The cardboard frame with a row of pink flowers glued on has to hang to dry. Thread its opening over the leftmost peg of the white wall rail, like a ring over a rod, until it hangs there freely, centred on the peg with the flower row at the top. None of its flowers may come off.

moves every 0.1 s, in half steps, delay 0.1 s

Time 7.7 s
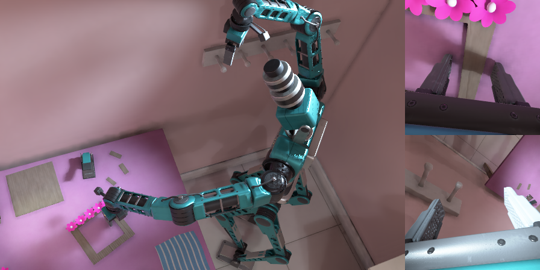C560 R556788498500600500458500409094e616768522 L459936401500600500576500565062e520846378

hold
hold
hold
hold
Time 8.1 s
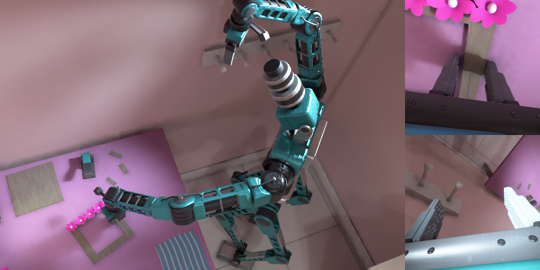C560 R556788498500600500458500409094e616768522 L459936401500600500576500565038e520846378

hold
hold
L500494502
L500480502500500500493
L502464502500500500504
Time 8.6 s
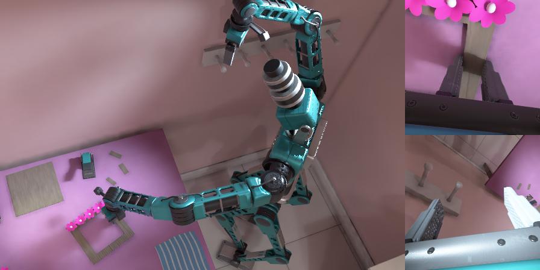C560 R556788498500600500458500409094e616768522 L459935401500600500576500565031e520846378

L506450504
L509436511
L515422519500502498500
L522414529e514458471
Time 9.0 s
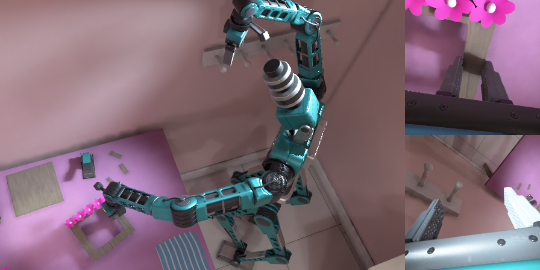C560 R556788498500600500458500409094e616768522 L460925402500600500576500565031e521839374

L530410538502502500500
L533412542504504502500
L535414548508504502500
L539420555512504505500
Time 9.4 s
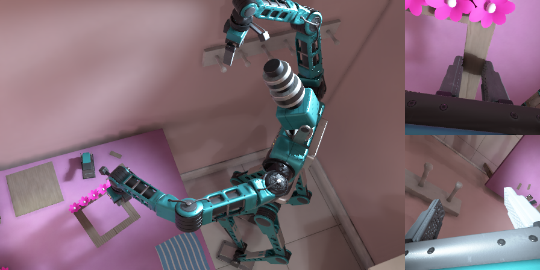C560 R556788498500600500458500409094e616768522 L466905410499600501578500563031e524829367

L543424557516504507500
L544424561521504509500
L544426563525504512500
L546430565525504512500e522484471
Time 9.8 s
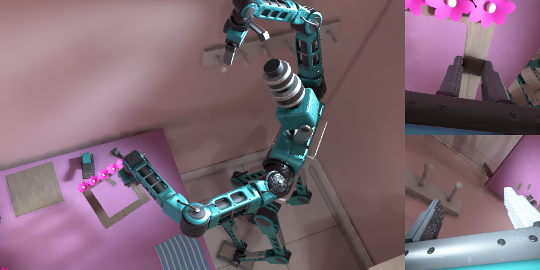C560 R556788498500600500458500409094e616768522 L475887423493599513580498560031e528823361

L550432567525504512500e519482477
L552434569527504514500e517486481
L554436570527504514500
L554438570527504514500
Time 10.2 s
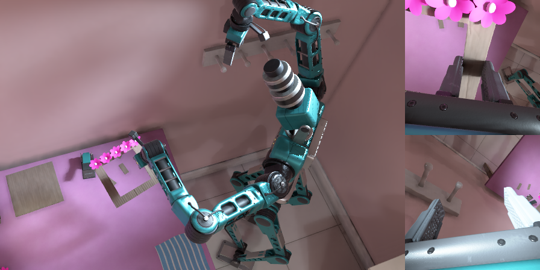C560 R556788498500600500458500409094e616768522 L486872438483593533582494557031e532819356

L556442570527504514500
L560442570525504514500
L562444572525504514500e502480506
L562446572527502516500e499478512
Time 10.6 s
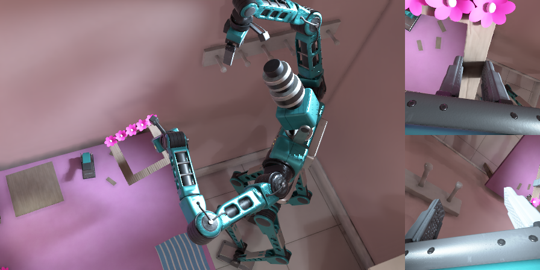C560 R556788498500600500458500409094e616768522 L499858453475582551584492554031e534817354

L564450570527502516500e497476516
L566452568525504516500e494474524
L568452568525504516500e492472534
L570454569527502516500e487472541
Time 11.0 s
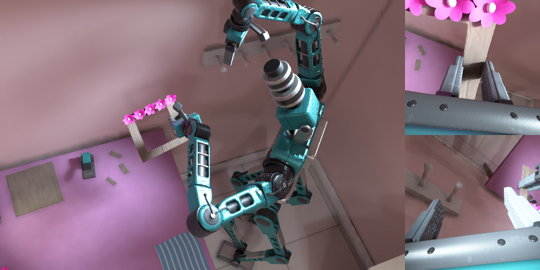C560 R556788498500600500458500409094e616768522 L513847469467567566586493550031e533811359

L572458569527502516500e485472553
L576462567525502514500e480474563
L578464565525502514500e479476577
L578470563525502516500e482476591
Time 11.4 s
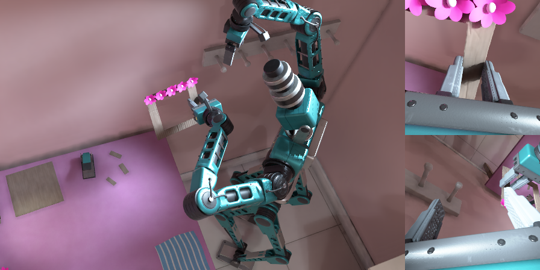C560 R556788498500600500458500409094e616768522 L530837484461548578588494548031e530805371

L580474563523502515500e487474605
L582478559519502511500e497472612
L581486551513502509500e511472611
L573494543508500506500e520474599
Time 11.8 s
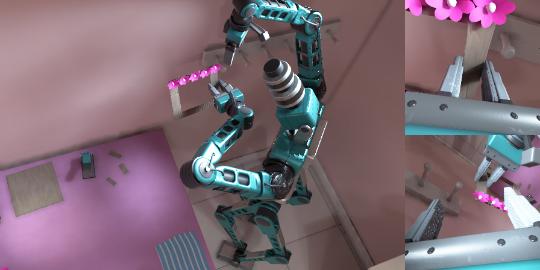C560 R556788498500600500458500409094e616768522 L548831498458530586589495545031e528799393

L562498534506500504500e527474584
L553500525e532472564
L543502519e529478550
L533506514e520488537
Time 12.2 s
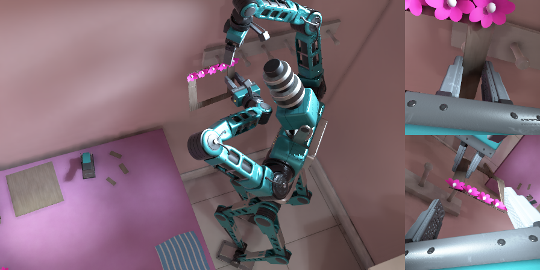C560 R556788498500600500458500409094e616768522 L562830506457524587589496545031e533793412

L523504509
L514502505
hold
hold
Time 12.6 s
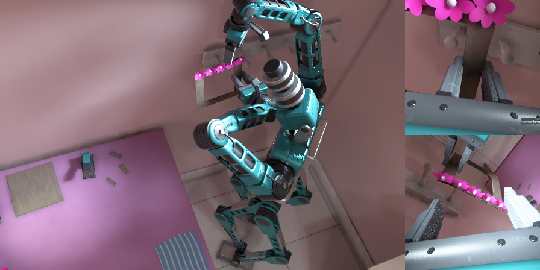C560 R556788498500600500458500409094e616768522 L568831508457524587589496545031e537791419

L500500500
hold
L500506506
L495516514502498502500
L491522521506496504500
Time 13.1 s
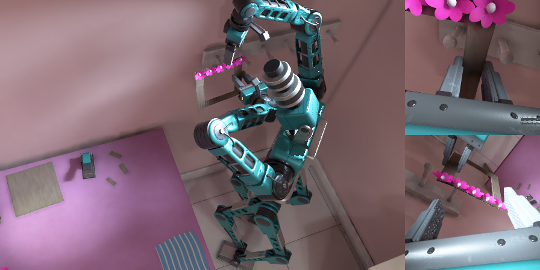C560 R556788498500600500458500409094e616768522 L568832509457524587589496545031e537791420

L490524527510494505500
L488520531510492505500
L486516533510490507500
L484510533510492507500e516512539
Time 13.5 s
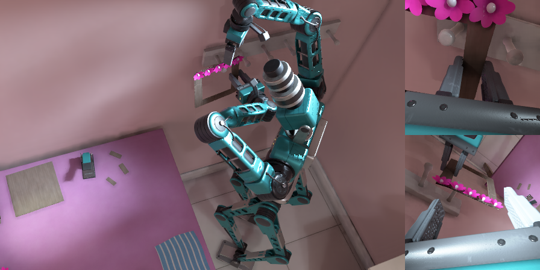C560 R556788498500600500458500409094e616768522 L566837514453518586587497549031e538795428

L486506535510492507500e516508535
L490504535508494504500e514510533
L498504534e512510527
L506504528502498502500
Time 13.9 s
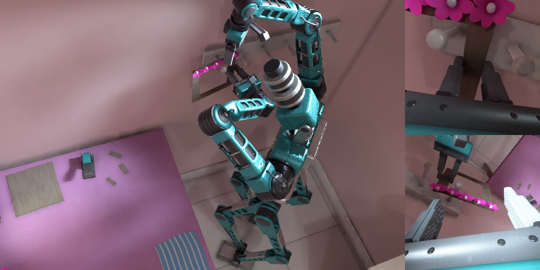C560 R556788498500600500458500409094e616768522 L563838522447510584584497554031e541798437

L513506523
L515504519500500500500
L515502515
L513502511
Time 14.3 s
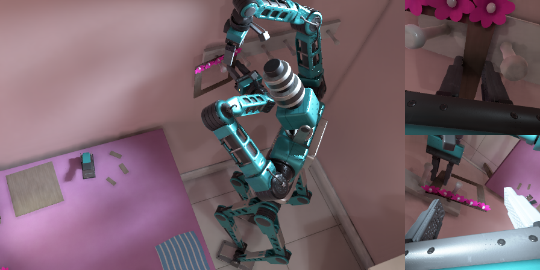C560 R556788498500600500458500409094e616768522 L565839528446509584584497554031e544799442

L511502511
L507502508
L504502502
hold
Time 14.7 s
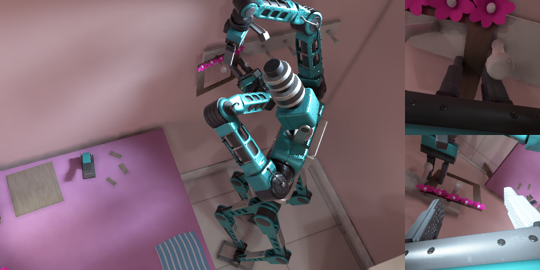C560 R556788498500600500458500409094e616768522 L567840530446509584584497554031e546800445

hold
hold
L502502502
L502506502
L502508500
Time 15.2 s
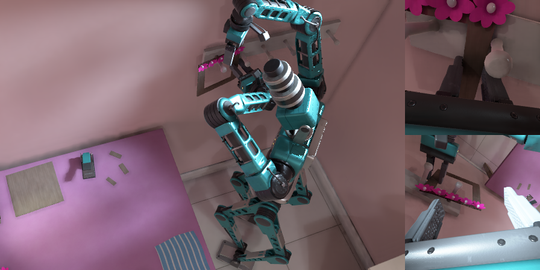C560 R556788498500600500458500409094e616768522 L568840530446509584584497554031e546801445

L504506500
L502504500
L500504500
hold
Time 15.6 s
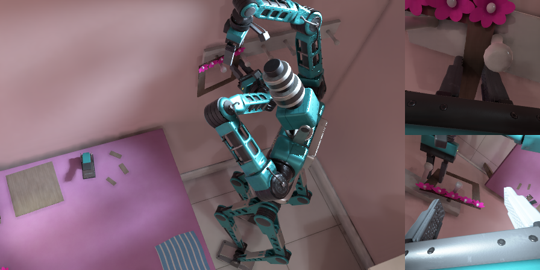C560 R556788498500600500458500409094e616768522 L568842530446509584584497554031e546801446

hold
hold
L500500500500500500530
hold
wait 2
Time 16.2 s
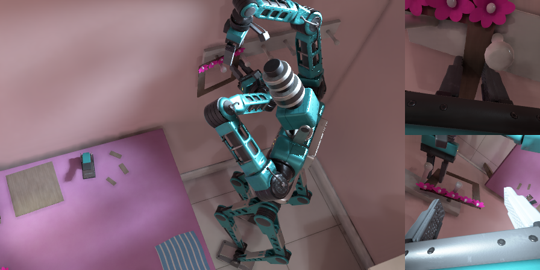C560 R556788498500600500458500409094e616768522 L568842530446509584584497554035e546802446

hold
hold
hold
hold
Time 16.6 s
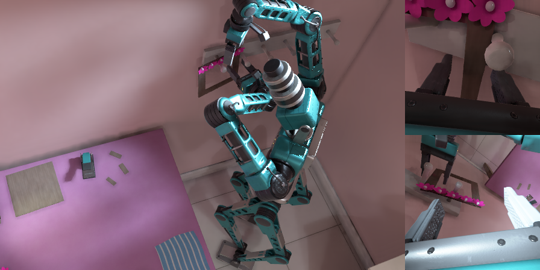C560 R556788498500600500458500409094e616768522 L568842530446509584584497554061e546802446

L504498494
L513498481
L514494461e501486490
L508490444e493480478
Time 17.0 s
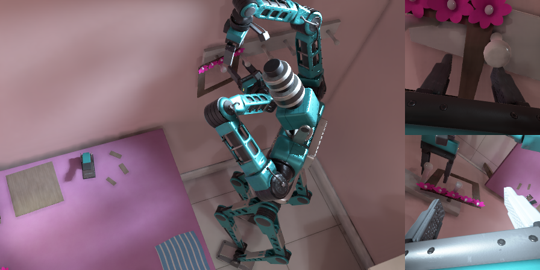C560 R556788498500600500458500409094e616768522 L570842528446509584584497554061e546801446

L494490434e484482465
L474488430e469482446
L468486440e468484442
L473490454e475488452
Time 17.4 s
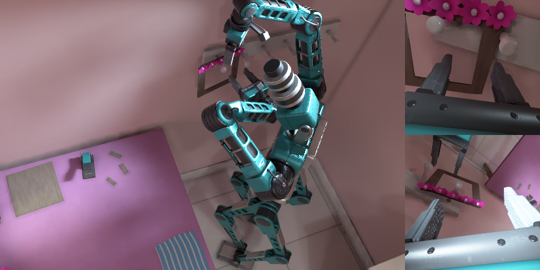C560 R556788498500600500458500409094e616768522 L568839515446509584584497554061e542797438

L484494473
L493498490
hold
hold
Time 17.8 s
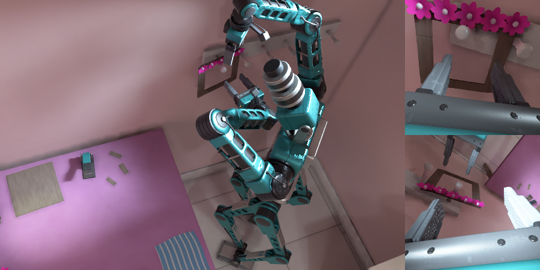C560 R556788498500600500458500409094e616768522 L564838508446509584584497554061e539795430

hold
hold
hold
hold
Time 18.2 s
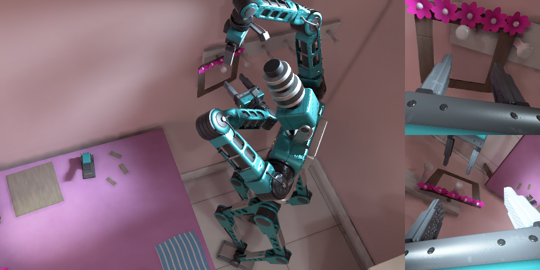C560 R556788498500600500458500409094e616768522 L564838508446509584584497554061e539795430

hold
hold
hold
hold
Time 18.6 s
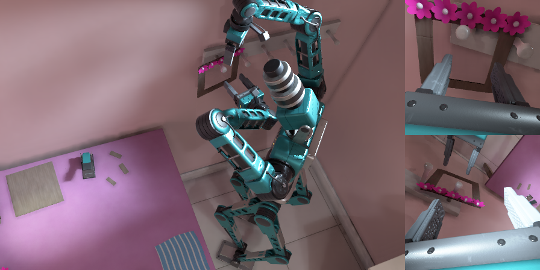C560 R556788498500600500458500409094e616768522 L564838508446509584584497554061e539795430

done
